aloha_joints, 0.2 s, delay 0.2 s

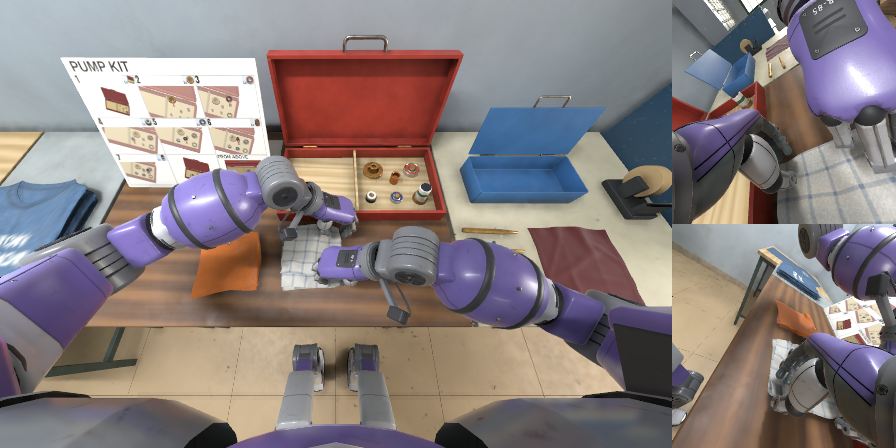R joints 39 42 -63 132 37 -59 -5, 251 3 829, 0 6 -100, 23 97 5, 25, tips 15 27 125, 24 67 126, 6 67 126, -10 40 66. L joints 59 35 -66 112 56 -62 -16, 370 0 828, 0 5 -100, -18 98 5, 24, tips 15 -27 124, 23 -66 125, 6 -66 125, -10 -40 66. Torso joints 465. Base. Head 0 63. Camera 134 0 1332, 45 0 -89, 0 -100 0
[1.028, 0.606, -1.145, 1.949, 0.980, -1.082, -0.280, 0.25, 0.015, -0.027, 0.124, 0.023, -0.066, 0.125, 0.006, -0.066, 0.125, -0.010, -0.040, 0.066, 0.675, 0.736, -1.104, 2.312, 0.652, -1.027, -0.084, 0.26, 0.015, 0.027, 0.125, 0.024, 0.067, 0.126, 0.006, 0.067, 0.126, -0.010, 0.040, 0.066, 0.465, 0.000, 0.000, 0.000, 0.001, 1.099]

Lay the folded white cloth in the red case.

[1.018, 0.604, -1.149, 1.933, 0.972, -1.065, -0.292, 0.26, 0.015, -0.027, 0.125, 0.024, -0.067, 0.125, 0.006, -0.067, 0.125, -0.010, -0.041, 0.066, 0.663, 0.734, -1.110, 2.291, 0.638, -1.004, -0.094, 0.26, 0.016, 0.027, 0.124, 0.024, 0.067, 0.126, 0.006, 0.067, 0.126, -0.010, 0.040, 0.066, 0.465, 0.000, 0.000, 0.000, 0.001, 1.098]
